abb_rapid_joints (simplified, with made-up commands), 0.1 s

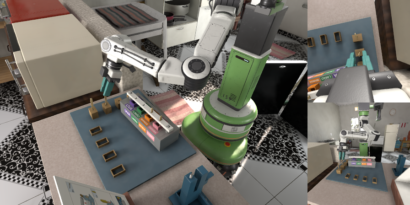R joints -27 65 86 101 -45 -87 -60, 817 -221 128, 40 -7 -91, -18 -98 0, 24. Torso joints 477. Base. Camera 1174 464 724, -52 -54 -66, -74 68 3
MoveAbsJ [-26.6,65.1,85.9,101.1,-45.1,-86.6,-60.4], v10, fine, tool0;
g_MoveTo 23.6;
Set_torso [476.7];
Set_base [0.0,0.0,0.0];

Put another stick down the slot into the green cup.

MoveAbsJ [-26.8,63.9,86.8,100.4,-43.8,-85.4,-60.0], v100, fine, tool0;
g_MoveTo 17.6;
Set_base [0.1,0.0,0.0];
